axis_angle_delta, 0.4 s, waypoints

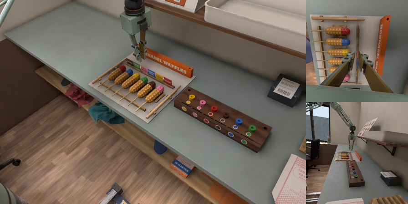R 930 149 901, 0 1 -100, 99 -11 0, 16. Camera 252 -576 1622, 48 47 -74, 65 -76 -7

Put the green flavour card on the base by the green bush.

position: 0.4 4.3 -2.5; rotation: -0.06 0.05 1.00 6.2
